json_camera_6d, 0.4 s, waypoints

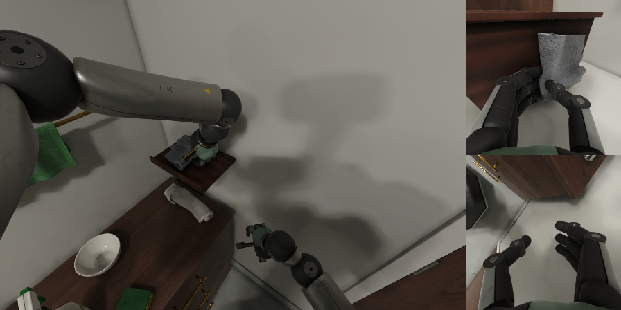R 87 325 714, -17 37 92, -15 -93 34, 40, tips 0 -30 145, 23 28 146, 0 28 147, -23 28 146. L -124 -3 674, -34 29 89, -63 -78 1, 5, tips 0 11 145, 23 -10 147, 0 -12 147, -23 -9 146. Base. Head -8 42. Camera 809, 0 -74 -67
{"right": {"position": [0.087, 0.325, 0.714], "rotation": [-0.975, 0.081, -0.209, -0.151, -0.926, 0.345], "gripper": 0.040, "thumb": [0.000, -0.030, 0.145], "index": [0.023, 0.028, 0.146], "middle": [0.000, 0.028, 0.147], "ring": [-0.023, 0.028, 0.146]}, "left": {"position": [-0.124, -0.003, 0.674], "rotation": [-0.700, 0.556, -0.448, -0.626, -0.780, 0.012], "gripper": 0.005, "thumb": [0.000, 0.011, 0.145], "index": [0.023, -0.010, 0.147], "middle": [0.000, -0.012, 0.147], "ring": [-0.023, -0.009, 0.146]}, "base": [0.000, 0.000, 0.000], "head": [-0.140, 0.732]}

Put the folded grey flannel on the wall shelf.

{"right": {"position": [0.087, 0.325, 0.714], "rotation": [-0.975, 0.082, -0.208, -0.151, -0.926, 0.345], "gripper": 0.040, "thumb": [0.000, -0.029, 0.144], "index": [0.023, 0.028, 0.146], "middle": [0.000, 0.028, 0.147], "ring": [-0.023, 0.028, 0.147]}, "left": {"position": [-0.096, 0.012, 0.663], "rotation": [-0.680, 0.561, -0.472, -0.641, -0.768, 0.010], "gripper": 0.000, "thumb": [0.000, 0.010, 0.144], "index": [0.023, -0.010, 0.147], "middle": [0.000, -0.009, 0.146], "ring": [-0.023, -0.009, 0.146]}, "base": [0.000, 0.000, 0.000], "head": [-0.139, 0.732]}
